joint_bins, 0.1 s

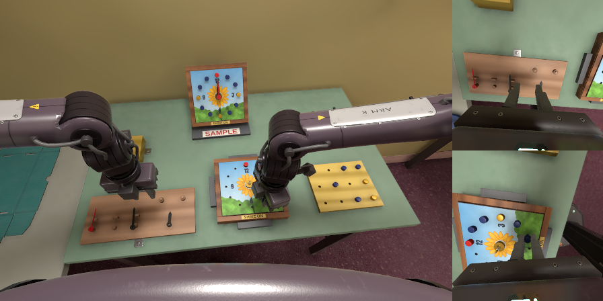R joints 89 34 -113 117 -69 -12 63, 359 -111 57, 0 0 -100, -95 -31 0, 13. L joints 104 56 -121 128 -70 -6 -16, 353 216 111, 0 0 -100, 10 -99 0, 32. Torso joints 760. Base. Head 0 56. Camera 126 1 658, 56 0 -83, 0 -100 0

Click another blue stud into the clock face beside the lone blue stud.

127 128 128 127 129 127 128 0 128 128 128 128 128 128 128 74 128 128 128 128 128 128
